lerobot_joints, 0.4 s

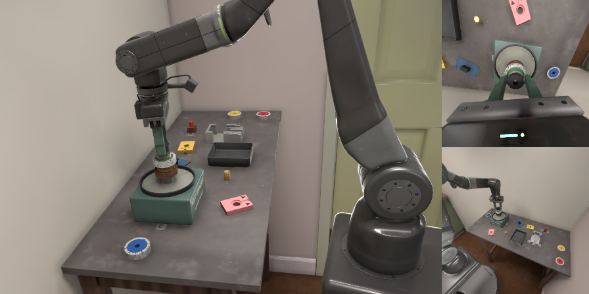R joints -10 30 76 0 74 165, 566 19 1076, 0 0 -100, -42 91 0, 42. Torso joints 468. Base. Camera 118 685 1447, 36 -82 -44, -93 -37 -7
{"j1.pos": -9.5, "j2.pos": 29.6, "j3.pos": 76.5, "j4.pos": 0.1, "j5.pos": 74.0, "j6.pos": 164.9, "grip.pos": 38, "t1.pos": 468.3, "forward.pos": 0.0, "left.pos": 0.0, "turn_left.pos": 0.0}

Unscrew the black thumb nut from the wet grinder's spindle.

{"j1.pos": -9.5, "j2.pos": 29.4, "j3.pos": 76.8, "j4.pos": 0.2, "j5.pos": 73.4, "j6.pos": 164.9, "grip.pos": 20, "t1.pos": 468.3, "forward.pos": 0.0, "left.pos": 0.0, "turn_left.pos": 0.0}
